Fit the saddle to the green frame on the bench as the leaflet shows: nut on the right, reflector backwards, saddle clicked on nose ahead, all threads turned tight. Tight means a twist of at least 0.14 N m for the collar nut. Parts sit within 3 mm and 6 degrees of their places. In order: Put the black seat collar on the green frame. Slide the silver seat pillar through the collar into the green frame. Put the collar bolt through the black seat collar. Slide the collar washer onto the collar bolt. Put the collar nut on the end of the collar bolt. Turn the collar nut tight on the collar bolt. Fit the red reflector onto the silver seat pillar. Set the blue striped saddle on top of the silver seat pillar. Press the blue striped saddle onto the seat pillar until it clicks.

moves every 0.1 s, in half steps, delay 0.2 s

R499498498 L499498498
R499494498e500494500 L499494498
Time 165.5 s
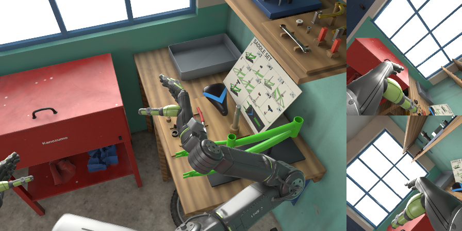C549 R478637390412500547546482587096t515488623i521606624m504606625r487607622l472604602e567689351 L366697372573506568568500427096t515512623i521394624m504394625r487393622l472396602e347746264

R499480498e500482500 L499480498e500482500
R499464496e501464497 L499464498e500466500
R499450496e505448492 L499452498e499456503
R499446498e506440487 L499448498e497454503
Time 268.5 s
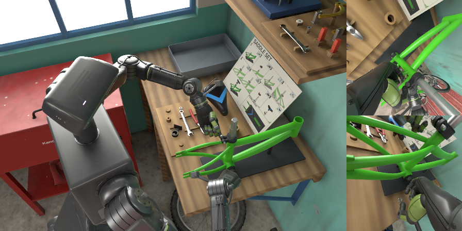C549 R537774386502600501553498585014t518527606i517568608m506543574r490540566l479539560e515720289 L532729420531510405475405482009t517470606i518436608m506457574r490460566l478461559e440696491

R497500499
hold
hold
R510506505
R518514508
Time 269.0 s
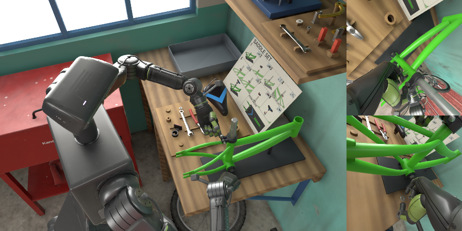C549 R536776386502600501553498585014t518527606i517568608m506543574r490540566l479539560e515720289 L532729420531510405475405482009t517470606i518436608m506457574r490460566l478461559e440696491

R516516507498500501500
R507514506
R501514504
R500514500
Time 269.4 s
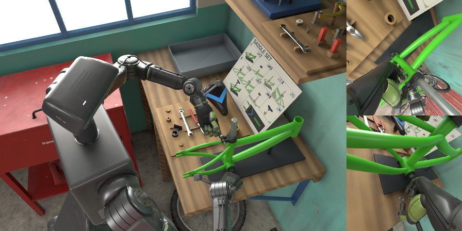C549 R540779387502600500553499585014t518527606i517568608m506543574r490540566l479539560e515722292 L532729420531510405475405482009t517470606i518436608m506457574r490460566l478461559e440696491

hold
hold
R497504499
hold
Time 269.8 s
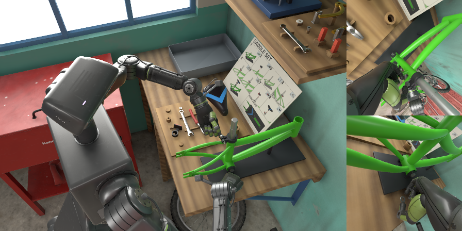C549 R540781387502600501553498585014t518527606i517568607m506543574r490540566l479539560e515722292 L532728420531510405475405482009t517470606i518436608m506457574r490460566l478461559e440696491

hold
R497502499
Ri500500501
R497500499
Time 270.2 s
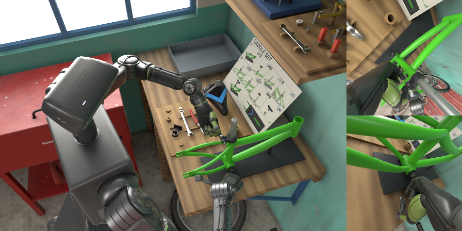C549 R540781387502600501553498585013t518527606i517567607m506543574r490540566l479539560e515722292 L532729420531510405475405482009t517470606i518436608m506457574r490460566l478461559e440696491

hold
hold
hold
hold
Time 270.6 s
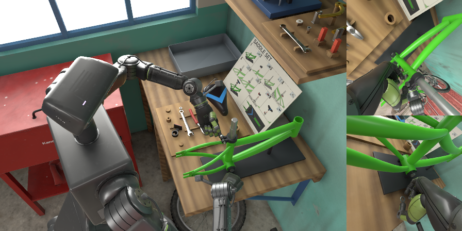C549 R540781387502600501553498585013t518527606i517567608m506543574r490540566l479539560e515722292 L532729420531510405475405482009t517470606i518436608m506457574r490460566l478461559e440696491

Rt500505500i501495500
hold
Ri501495500
Ri500495500
Rt500501500i500495500
Rt500501500i501495500
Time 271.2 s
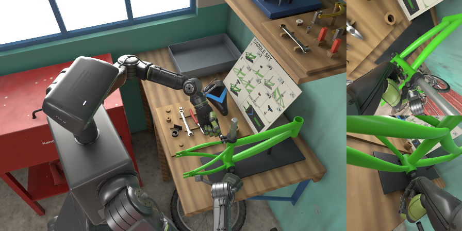C549 R540781387502600500553499585006t518532606i518561608m506543574r490540566l479539560e515722292 L532729420531510405475405482009t517470606i518436608m506457574r490460566l478461559e440696491

Rt500503500i501495500
Rt500504500i501495500
Rt500504500i500495500
Rt500503500i500496499
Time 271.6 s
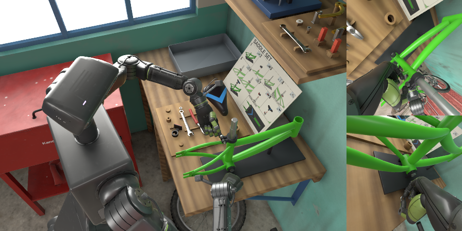C549 R540781387502600500553499585000t518534606i519555608m507543574r490540566l479539560e515722292 L532729420531510405475405482009t517470606i518436608m506457574r490460566l478461559e440696491

Rt500503500
Rt500503500i500498500
R497500499t500504500i500499500
Rt500504500
R497502499t500505500
Rt500502498i500497498r500500499l500500499
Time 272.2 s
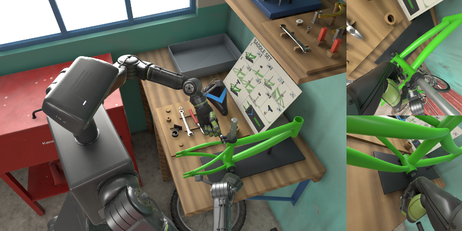C549 R540782387502600500553499585000t518539607i519552608m507543574r490540566l479539560e515722292 L532729420531510405475405482009t517470606i518436608m506457574r490460566l478461559e440696491

Rt501503498i501495498m500500497r500500497l500500497
hold
Rm500500497r500500497
Rt500503498m500500497r500500497l501501498
R497494499m500500497l501501498
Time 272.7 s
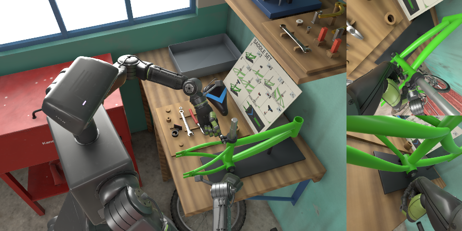C549 R540782387502600500553499585000t518540606i519550607m507543571r490540564l479539557e515722292 L532729420531510405475405482009t517470606i518436608m506457574r490460566l478461559e440696491

R497490499m500500497r500500497l501501498
R498486501m500500497r500500497l500500498
R497484499
R495484498499500498500t501500499i500502499m499500500r499500500l501500500
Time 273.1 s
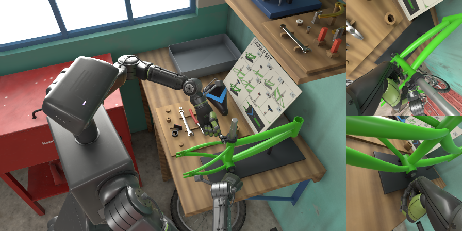C549 R540781387502600500553499585000t517539606i520550608m507544568r490540560l479540555e515722292 L532729420531510405475405482009t517470606i518436608m506457574r490460566l478461559e440696491

R490486495t500493500i499511500m500500505r500500503l500500502
R485488495t500488501i498516500m500500504r500500504l500499506
R485488495502500499500t500488502i498514501l500499505
R486488497t500492501m500500504r500500502
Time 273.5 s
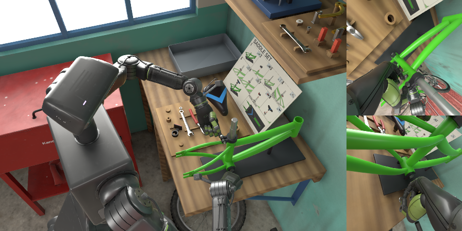C549 R538778387502600500553499585000t518536606i519556607m506543569r490540561l479540555e515721291 L532729420531510405475405482009t517470606i518436608m506457574r490460566l478461559e440696491

R490492497t499497499r500500502
R495494498r500500502
Rr500500502
R498498501
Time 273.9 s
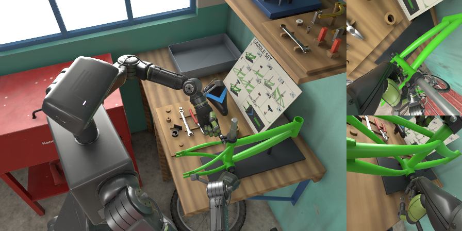C549 R536776386503600501553498585013t517526607i517567608m507543574r490540564l479539559e514721289 L532728420531510405475405482009t517470606i518436608m506457574r490460566l478461559e440696491

hold
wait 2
R508506503
R517514506
R515516505
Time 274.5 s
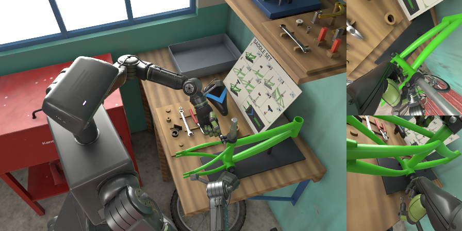C549 R537776386503600501553498585013t517527606i517567608m507543574r490540566l479539559e515721290 L532729420531510405475405482009t517470606i518436608m506457574r490460566l478461559e440696491

R507516502
R503516501
R500514500
hold
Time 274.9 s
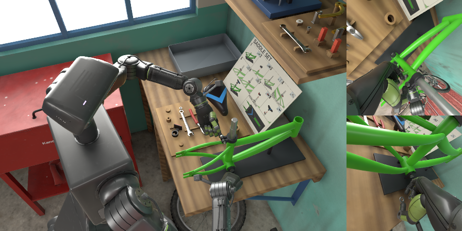C549 R539780387503600501553498585013t517527606i517567608m506543574r490540566l479539559e514722291 L532729420531510405475405482009t517470606i518436608m506457574r490460566l478461559e440696491

Ri500501500
R496502500500500500500
hold
Rt501500500
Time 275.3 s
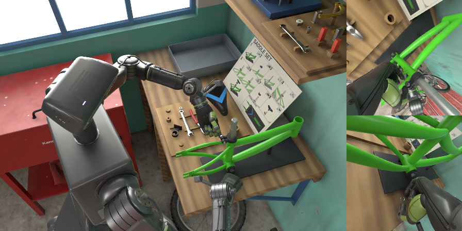C549 R540781387503600501553497585013t517527606i517567608m507543574r490540566l479539559e514723291 L532728420531510405475405482009t517470606i518436608m506457574r490460566l478461559e440696491

Ri500501500
hold
Ri500502500
Ri500502501
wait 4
Rt500504501i500496501
hold
Rt500504500i501495500
Rt500503500i501494500
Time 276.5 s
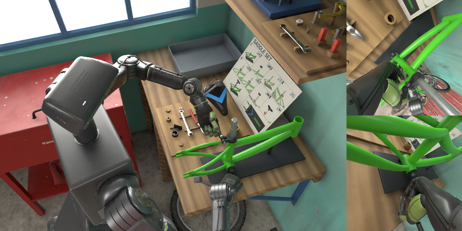C549 R540782387503600501553497585011t518528606i517566608m507543574r490540566l479539559e514723291 L532729420531510405475405482009t517470606i518436608m506457574r490460566l478461559e440696491

R498498501i501494500
Ri501495500
Rt500499499i500499499
Rt500501498i500497498m500500499r500500499l500500499
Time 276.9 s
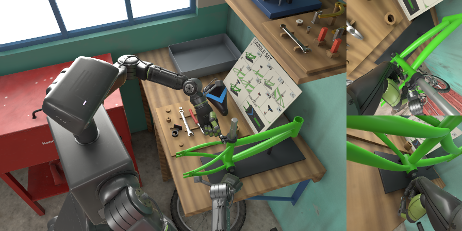C549 R540782387503600501553498585005t518532607i518560609m507543574r490540566l479539559e514723291 L532729420531510405475405482009t517470606i518436608m506457574r490460566l478461559e440696491

R497500499t500503498i500497498m500500497r500500497l500500497
Rl501500497
R498500501t501504498i501495498m500500497r500500497
R500502500m500500497r500500497l501501498
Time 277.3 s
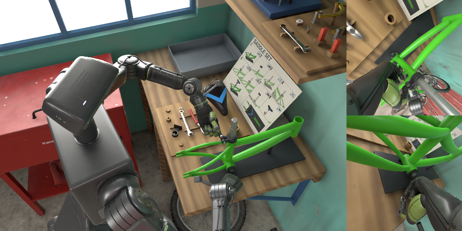C549 R540782387503600501553498585005t518532606i518559608m507543572r490540564l479539558e514723291 L532729420531510405475405482009t517470606i518436608m506457574r490460566l478461559e440696491

Rm500500497l500500498
Rt500503499m500500497r500500497l500500498
R497500499m500500497l500500498
hold
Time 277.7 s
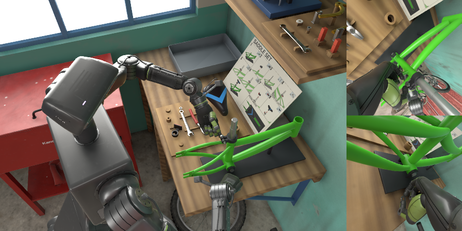C549 R540782387503600501553497585004t518532606i518560608m507544569r490540561l479540555e514723291 L532728420531510405475405482009t517470606i518436608m506457574r490460566l478461559e440696491

Rt499503498m500501497r499501499l500501499
hold
hold
R499492498r500501499l500501499
R497484499
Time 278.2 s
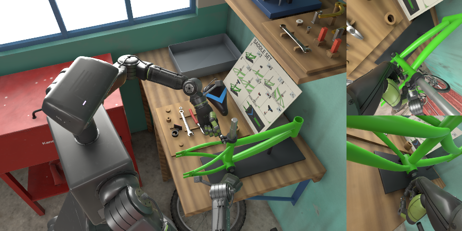C549 R540782387503600501553498585005t518532607i518560609m507544565r490541559l478540553e514723291 L532729420531510405475405482009t517470606i518436608m506457574r490460566l478461559e440696491

R498476501
R499472498
R500464500502504506500
R501458502504510511500
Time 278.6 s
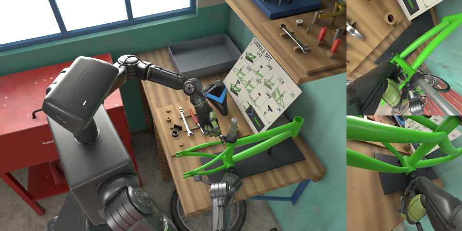C549 R539779387503600501553498585005t518532607i518560609m507545564r490541558l478541552e515721291 L532729420531510405475405482009t517470606i518436608m506457574r490460566l478461559e440696491

R501462502507516519500
R501468504511520524500
R501472504513522527500
R501472504513524527500
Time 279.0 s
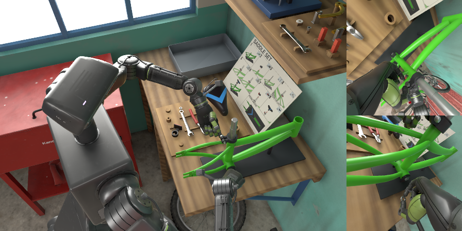C549 R540772388495600505559499581005t518532607i518560609m507545564r490541558l478541552e516720290 L532729420531510405475405482009t517470606i518436608m506457574r490460566l478461559e440696491

R502468506513524527500
R501464508511522528500
R501466508510522526500
R501470508512522525500
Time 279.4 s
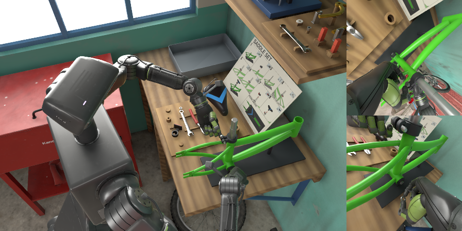C549 R540766389477596517572505569005t518532607i518560609m507545564r490541558l478541552e516719289 L532729420531510405475405482009t517470606i518436608m506457574r490460566l478461559e440696491

R500472506513524527500
R501474504513524527500
R501476504513522527500
R500474504513522527500
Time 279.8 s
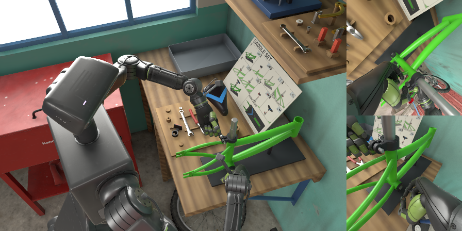C549 R540759392462587531581515556005t518532607i518560609m507545564r490541558l478541552e516719289 L532729420531510405475405482009t517470606i518436608m506457574r490460566l478461559e440696491

R500474506510522526500
R498476507510522526500
R498476505513522527500
R498476505513524527500
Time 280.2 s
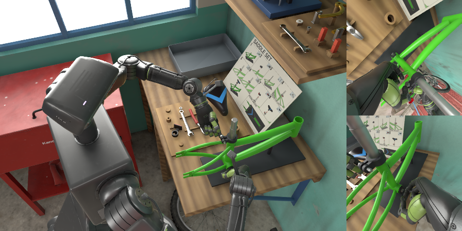C549 R540752394452573548586529542005t518532607i518560609m507545564r490541558l478541552e515719289 L532729420531510405475405482009t517470606i518436608m506457574r490460566l478461559e440696491

R498476505513524527500
R498476505513522527500
R498476505510522526500
R498476505510522526500e496500495
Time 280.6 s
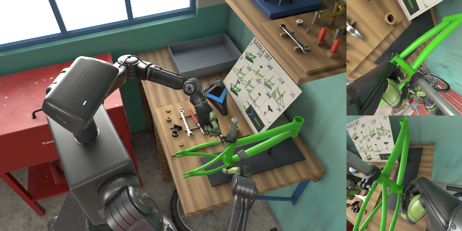C549 R540747395448557563585544530005t518532607i518560609m507545564r490541558l478541552e514720287 L532729420531510405475405482009t517470606i518436608m506457574r490460566l478461559e440696491

R498474505513522527500
R496476506513524527500
R496478506513524527500
R496476506513522527500
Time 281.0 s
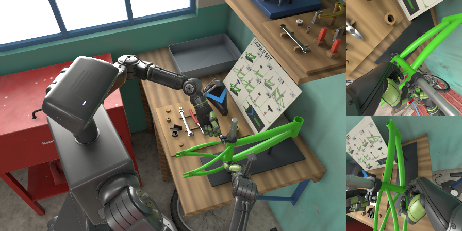C549 R540741397450541577579558520005t518532607i518560609m507545564r490541558l478541552e512721286 L532729420531510405475405482009t517470606i518436608m506457574r490460566l478461559e440696491

R496476506512522525500
R494474507512522525500
R494476507513522527500
R495478508511522528500
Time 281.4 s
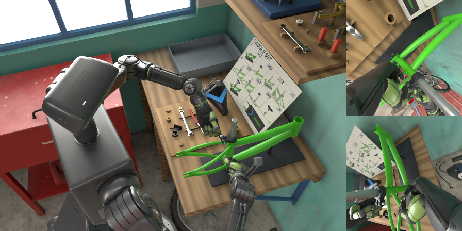C549 R540736399459524588569571513005t518532607i518560609m507545564r490541558l478541552e510723286 L532729420531510405475405482009t517470606i518436608m506457574r490460566l478461559e440696491

R494478513510522526500
R491482516511520522500
R489486526508512514500
R488490535
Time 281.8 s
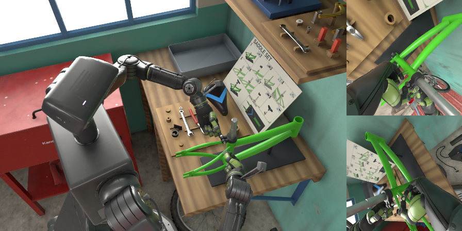C549 R539731402471509595555583509005t518532607i518560609m507545564r490541558l478541552e507726287 L532729420531510405475405482009t517470606i518436608m506457574r490460566l478461559e440696491

R492494524
hold
R497498499
hold
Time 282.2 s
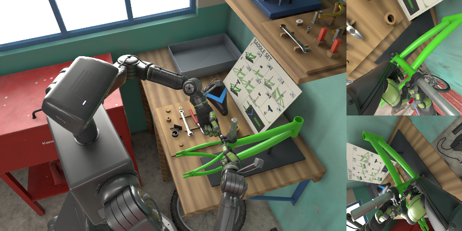C549 R538730407474505596552585509005t518532607i518560609m507545564r490541558l478541552e508729292 L532729420531510405475405482009t517470606i518436608m506457574r490460566l478461559e440696491

hold
hold
R491498505497504493500i501494497r500501499 L500498496502506495500i500501500
R487498511497506486500m500500499 L505496492504512488500t500500501
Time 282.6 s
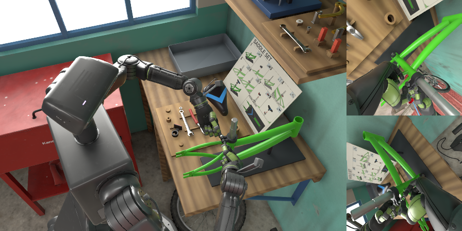C549 R538730407474505596552585509005t518532607i518560609m507545564r490541558l478541552e508729292 L532728420531510405475405482009t517470606i518436608m506457574r490460566l478461559e440696491

R490498508498504490500i501493496l500500499 L506496487503510490500
R494498502r500501499 L503498486
L500498489502502499500
hold
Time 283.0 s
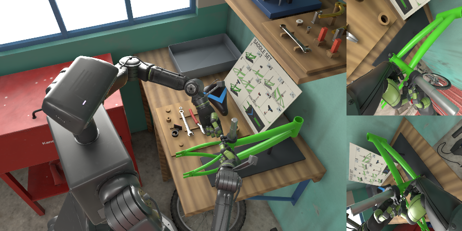C549 R537730409477509597558582506005t518532607i518559608m507545564r490542557l478541552e508730293 L533728418525510404468407482009t517470607i518436608m506457574r490460566l478461559e442697490

hold
Lt500495500i500505500
hold
Li501505500
Li501505500
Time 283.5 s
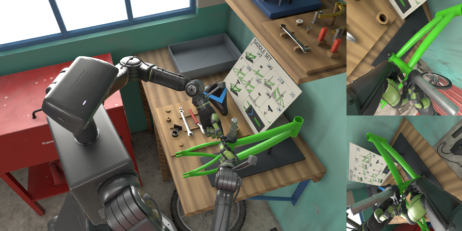C549 R536730409477509597557582506005t518532607i518559608m507545564r490543556l478541551e508730294 L533728417525511404468407482006t517468607i518438608m506457574r490460566l478461559e443697490

Li500500499
L497498499t500502499i500501499
Lt501500498i500503498m500500499r500500499
Lt501497498i501506498m500500497r500500497l501500497
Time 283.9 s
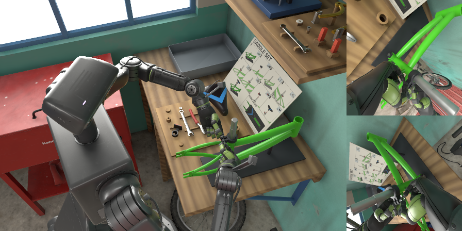C549 R536730409477509597557582506005t518532607i518559608m507544564r490543556l478541551e508730294 L533728417525511404468407482002t517466607i518442608m506457574r490460566l478461559e443697490

hold
Lm500500497r500500497
Lt500495498i501505498m500500497r500500497l501500498
Lm500500497r500500497l500500498
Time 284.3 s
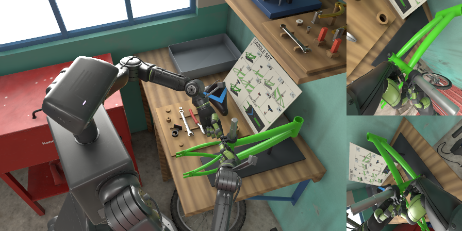C549 R536730409477509597557582506005t518532607i518559608m507544564r490543556l478541551e508730293 L533728417525511404468407482002t518467607i519443608m506457572r490460564l479461557e443697490

Lm500500497r500500497l500500498
Lt500495497m500500497r500500497l500500498
hold
L499498498m500500497r500499497l500499498
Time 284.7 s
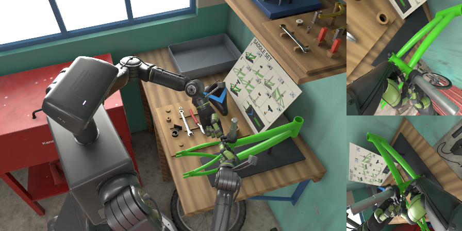C549 R536730409477509597557582506005t518532607i518559608m507545564r490543556l478541551e508730293 L533728417525511404468407482002t518467607i519443608m507457568r490460561l479461555e443697490

hold
hold
Lm500499498r499499499l500499499
hold
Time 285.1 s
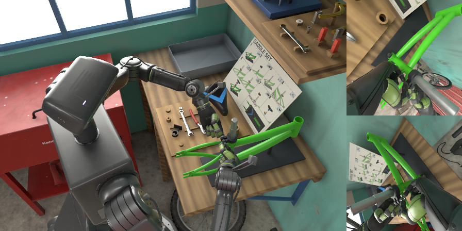C549 R536730409477509597557582506005t518532607i518559608m507544564r490543556l478541551e508730293 L533728417525511404468407482002t518467607i519443608m507456564r490459557l478459552e443697490

hold
Lm500499499r500498499l500499499
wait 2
R501498502500496500500
R501496504501492502500
R500496506499492503500
R497498510
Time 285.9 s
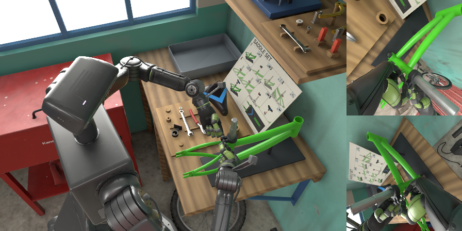C549 R536730409476508597557582507005t518532607i518559608m507544564r490543556l478541551e508730294 L533728417525511404468407482003t518467607i519443608m507455562r490457556l478458551e443697490

R495498510500498500500
R495496510
R495496510
hold
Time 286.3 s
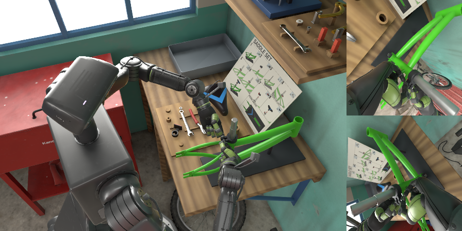C549 R536730411472508596556583509005t518532607i518559608m507544564r490543556l478541551e510730296 L533728417525511404468407482003t518466607i519443608m507455562r490457556l478458551e443697490

hold
hold
Rt500502499i501496499 Lt500498499i500503498
Rt500501500i500499500 Lt500499500i500501500
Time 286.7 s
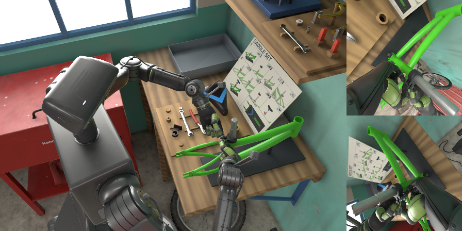C549 R536729412472508596556582509005t518532607i518559608m507545564r490543556l478541551e510730297 L533728417525511404468407482003t517466607i519443608m507455562r490457556l478458551e443697490

Rt500498500i500502500 Lt500502500i500498500
Rt500495501i499504499 Lt500504500i500496500
Rt500495500i499505500 Lt500505500i500495500
R498498501t500498500i500505500m500499504r500499502l500499501 Lt500502500i499495500m500501503r500501502l500501501
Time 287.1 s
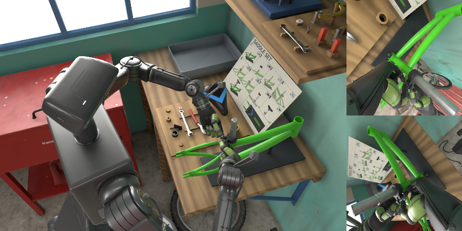C549 R536729412472508596556582509006t518531607i518560609m507544564r490543556l478541551e510730297 L533728417525511404468407482004t517467607i519442608m507455562r490457556l478458551e443697490

Ri500502500m500499507r500498506l501498505 Lm500501506r500503504l501503503
Rt500501499m500499507r500499505 Lr500501505l500502504
R500498494m500500506r500499503l501499503 L496498506m500500506r500501503l501502506
R504498481m500500504r500500502l500500502 L492498518i500500499m500500506r500500502
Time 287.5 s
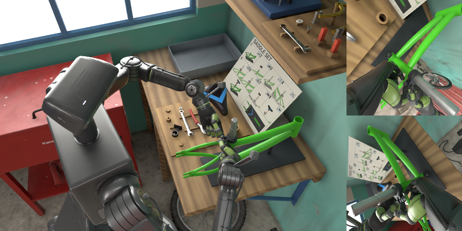C549 R536729412472508596556582509011t518528607i518565608m507543569r490541560l478540554e510730297 L533728417525511404468407482009t517470607i518437608m507456567r490459559l478460552e443697490

R505496470r500500502l500500502 L486494529r500500502l501500504
R509492462499498498500r500500502 L480484538500502500500m500500503r500500502
R508472467495496493500r500500502l500500502e516468470 L476462531498506501500r500500502l500500502
R507436478489492489500r500500502 L471432507498510501500r500500502
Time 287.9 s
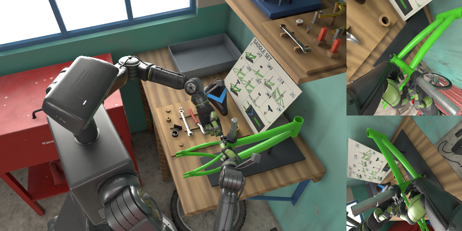C549 R537729408472508596556582509011t518528606i518565608m507543573r490541563l478539557e509728292 L531728421525511404468407482009t517470607i518436608m507456573r490459562l479461558e439696492

R503406492485488484500m500500501l501500502 L468412484501514502500r500500502
R502392499482486481500r500499501 L468402478501514502500r500500502e504452509
R500390504482488481500r500499501 L468404478499514503500
R499386509485488482500 L465404477499514503500r500501501
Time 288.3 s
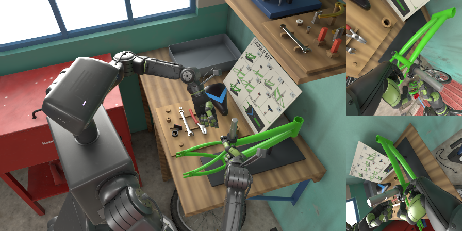C549 R539717404468517593561579507011t518528606i518565608m507543574r490541565l478539559e516720291 L526715423518510402468407484009t517470606i518436608m507456574r490459564l478461559e437692494

R499390513485488482500 L465404477499516503500
R499394520481486479500 L467406476501516502500
R500412532481486478500 L470418479500512500500
R499442548481486479500 L477438485498510501500
